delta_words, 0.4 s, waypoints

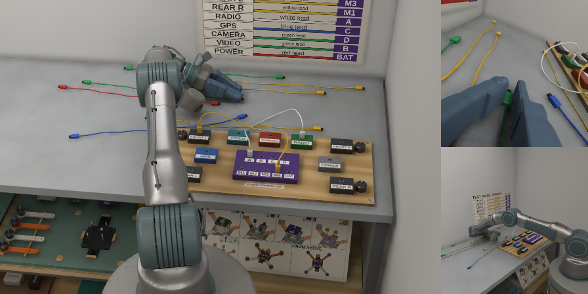R 21 1165 1588, 91 35 -23, -21 -9 -97, 10. Base. Camera 1964, -2 65 76, 100 3 0

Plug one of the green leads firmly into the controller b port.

R right 17 up 43 near 19 tipaway 2 cw 6 tipleft 6 close 10 B500500500
